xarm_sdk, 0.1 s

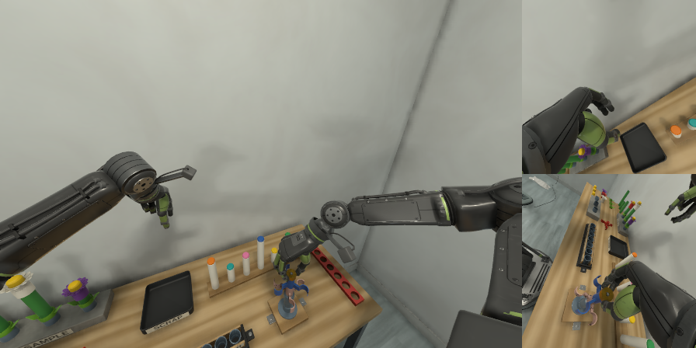R 371 -251 194, -2 0 -100, 35 94 -1, 20, tips 11 29 124, 26 63 125, 7 65 125, -10 43 56, -22 42 51. L 587 54 331, 0 0 -100, -100 0 0, 36, tips 15 -21 124, 24 -72 125, 6 -73 125, -10 -40 66, -21 -39 60. Base. Camera 107 -39 670, 83 -36 -43, -40 -92 0
right.set_servo_cartesian([371.1, -250.9, 193.8, -179.4, -1.2, 159.4])
right.set_gripper_position(176)
right.move_thumb(11.0, 29.2, 123.7)
right.move_index(25.5, 62.7, 125.2)
right.move_middle(6.9, 65.4, 124.9)
right.move_ring(-10.0, 42.6, 56.0)
right.move_little(-21.9, 41.9, 50.8)
left.set_servo_cartesian([587.3, 54.0, 331.2, 179.9, 0.1, -89.9])
left.set_gripper_position(319)
left.move_thumb(14.8, -21.5, 124.4)
left.move_index(23.7, -72.4, 125.3)
left.move_middle(6.0, -72.6, 125.4)
left.move_ring(-9.7, -40.1, 66.3)
left.move_little(-21.2, -38.6, 59.6)
base.move(0.0, 0.0, 0.0)

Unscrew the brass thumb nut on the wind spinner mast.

right.set_servo_cartesian([373.1, -252.2, 193.6, -179.3, -0.8, 168.1])
right.set_gripper_position(43)
right.move_thumb(17.0, 56.2, 113.7)
right.move_index(21.5, 49.2, 120.7)
right.move_middle(5.9, 51.9, 119.4)
right.move_ring(-10.3, 42.2, 56.0)
right.move_little(-21.4, 41.7, 51.0)
left.set_servo_cartesian([587.2, 54.4, 331.3, 179.8, 0.1, -89.9])
left.set_gripper_position(320)
left.move_thumb(14.6, -21.5, 124.4)
left.move_index(23.7, -72.6, 125.3)
left.move_middle(6.8, -72.4, 124.9)
left.move_ring(-9.8, -40.9, 66.0)
left.move_little(-21.0, -38.6, 59.6)
base.move(0.1, 0.0, 0.0)
